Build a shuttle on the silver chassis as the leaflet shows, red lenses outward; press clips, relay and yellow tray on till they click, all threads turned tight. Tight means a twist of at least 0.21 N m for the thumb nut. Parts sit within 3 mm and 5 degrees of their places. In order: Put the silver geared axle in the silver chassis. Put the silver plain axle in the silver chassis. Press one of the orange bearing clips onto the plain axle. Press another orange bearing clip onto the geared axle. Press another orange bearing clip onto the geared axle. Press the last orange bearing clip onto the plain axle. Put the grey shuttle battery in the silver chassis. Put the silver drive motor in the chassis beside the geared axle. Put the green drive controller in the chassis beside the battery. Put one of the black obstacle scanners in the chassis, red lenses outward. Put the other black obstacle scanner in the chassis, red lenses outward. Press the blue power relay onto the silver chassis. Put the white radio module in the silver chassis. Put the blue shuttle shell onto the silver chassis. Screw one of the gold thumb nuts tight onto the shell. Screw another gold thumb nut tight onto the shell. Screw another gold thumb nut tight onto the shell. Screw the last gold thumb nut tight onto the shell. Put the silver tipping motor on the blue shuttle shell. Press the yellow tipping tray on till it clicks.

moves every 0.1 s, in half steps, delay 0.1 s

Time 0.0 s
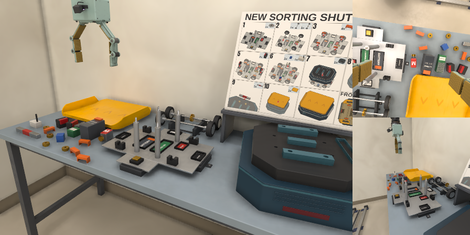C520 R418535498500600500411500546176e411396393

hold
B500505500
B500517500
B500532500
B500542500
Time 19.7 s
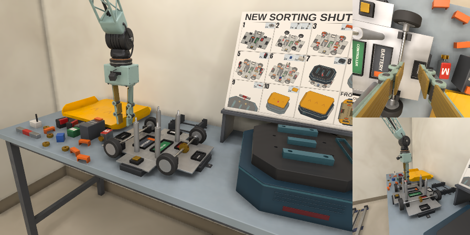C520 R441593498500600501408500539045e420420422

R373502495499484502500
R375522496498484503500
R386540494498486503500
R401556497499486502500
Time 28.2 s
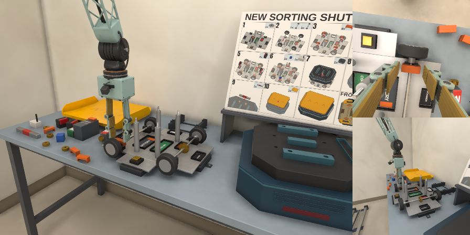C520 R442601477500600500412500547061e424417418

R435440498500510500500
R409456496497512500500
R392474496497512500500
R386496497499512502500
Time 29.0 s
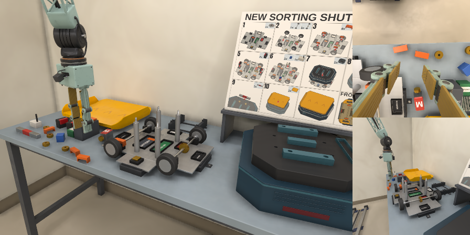C520 R404593475502600500421501561058e399407414

R457562498500508503500
R478552499
R491534499500502503500
R498516499
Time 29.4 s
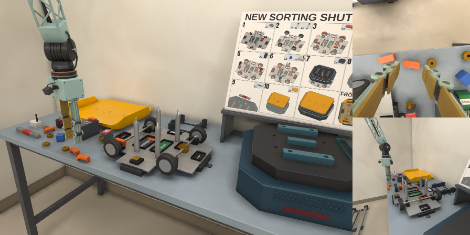C520 R396605474501600499424502565058e392414421

hold
hold
R500500500502500501500
hold
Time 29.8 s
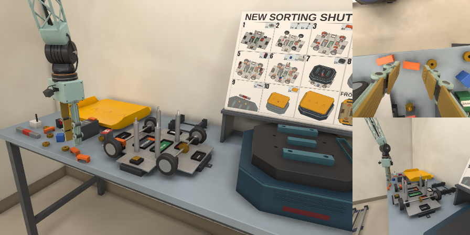C520 R396606474500600500424501565058e393416422

hold
R502522501
R502544501
R502550501
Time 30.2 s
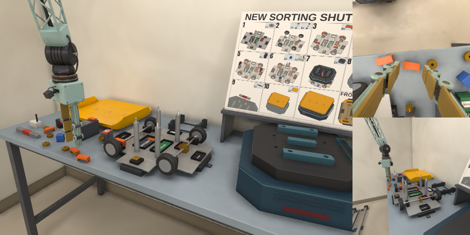C520 R396609474500600500424500565058e393417423

R500536497
R500516497
R500508500
hold
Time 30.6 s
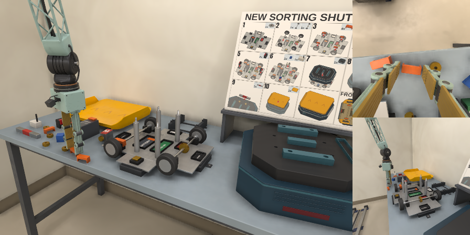C520 R396616474500600500424500565058e394423428

R500500500500502500478
R500500500
R500498500500500500500
hold
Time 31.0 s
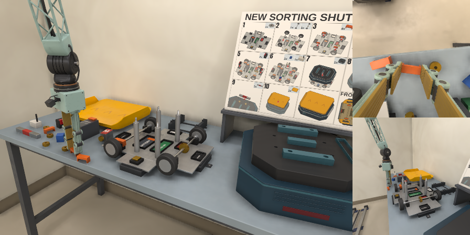C520 R396616474500600500425500566048e394423428

hold
hold
R501482498
R507458497
R526434492500498500500
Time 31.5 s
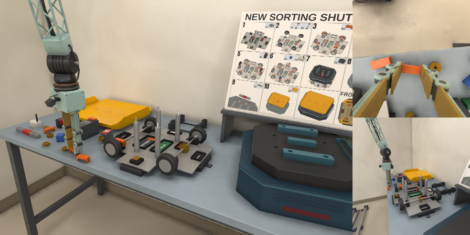C520 R396615474500600500425500566047e394422427

R550422489500496500500
R573420481497494500500
R586422476497494500500
R595430475497494500500
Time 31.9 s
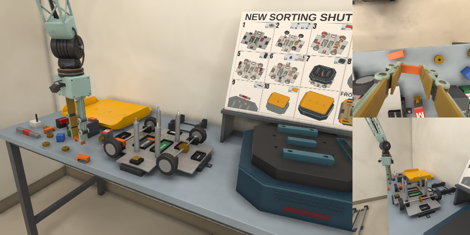C520 R406599472500600501423499563047e400410416

R600432474498494499500
R603438473497492498500
R606442473497492498500
R609446472497494498500
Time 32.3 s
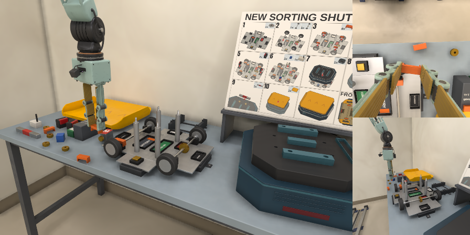C520 R426584466499600501420498559047e412400404

R610450471497494498500
R612454472498494496500
R613456470498494496500
R614462469498494496500
